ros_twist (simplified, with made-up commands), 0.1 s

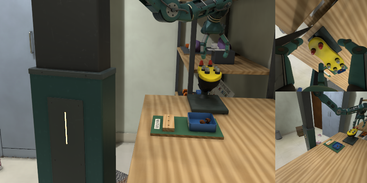R 486 -367 1042, 1 -3 -100, -86 -52 1, 106, tips 0 -65 153, 52 30 153, -51 29 153. Base. Camera -880 -432 1207, 93 28 -25, 29 -96 1

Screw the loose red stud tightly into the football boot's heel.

twist: {linear: {x: -0.004, y: -0.001, z: -0.004}, angular: {x: -0.03, y: 0.07, z: 0.54}}
gripper: {position: 0.088}
thumb: {thumb_x: 0.000, thumb_y: 0.020, thumb_z: 0.000}
index: {index_x: -0.027, index_y: -0.016, index_z: 0.000}
middle: {middle_x: 0.034, middle_y: -0.020, middle_z: 0.000}
cmd_vel: {linear: {x: 0.000, y: 0.000}, angular: {z: 0.00}}
